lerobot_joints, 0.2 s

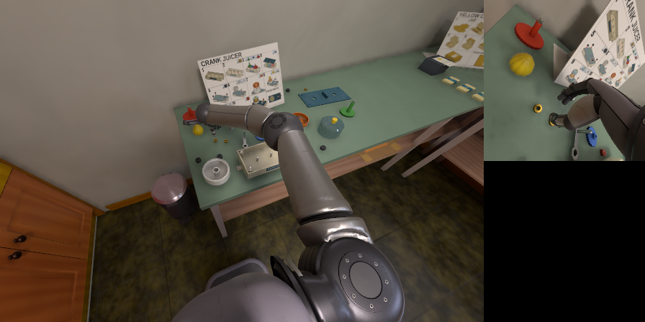R joints 93 18 62 56 -111 -59 82, 680 -128 73, -1 0 -100, 86 -51 0, 27, tips 13 18 104, 20 57 105, 5 58 104, -9 34 55. Torso joints 830. Base. Head -22 55. Camera 119 -28 632, 53 -21 -82, -37 -93 0
{"j1.pos": 93.2, "j2.pos": 17.8, "j3.pos": 61.6, "j4.pos": 55.8, "j5.pos": -110.7, "j6.pos": -58.6, "j7.pos": 82.0, "grip.pos": 33, "thumb_x.pos": 13.2, "thumb_y.pos": 18.4, "thumb_z.pos": 103.7, "index_x.pos": 19.6, "index_y.pos": 57.2, "index_z.pos": 104.8, "middle_x.pos": 5.4, "middle_y.pos": 58.4, "middle_z.pos": 104.5, "ring_x.pos": -8.6, "ring_y.pos": 33.6, "ring_z.pos": 55.1, "t1.pos": 830.0, "forward.pos": 0.0, "left.pos": 0.0, "turn_left.pos": 0.0, "pan.pos": -21.9, "tilt.pos": 54.9}

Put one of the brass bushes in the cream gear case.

{"j1.pos": 92.0, "j2.pos": 16.9, "j3.pos": 61.3, "j4.pos": 54.3, "j5.pos": -110.8, "j6.pos": -57.7, "j7.pos": 82.2, "grip.pos": 34, "thumb_x.pos": 12.2, "thumb_y.pos": 18.4, "thumb_z.pos": 104.7, "index_x.pos": 19.6, "index_y.pos": 60.2, "index_z.pos": 105.8, "middle_x.pos": 5.4, "middle_y.pos": 60.4, "middle_z.pos": 105.5, "ring_x.pos": -8.6, "ring_y.pos": 33.6, "ring_z.pos": 54.8, "t1.pos": 829.9, "forward.pos": 0.0, "left.pos": 0.0, "turn_left.pos": 0.0, "pan.pos": -21.8, "tilt.pos": 54.8}
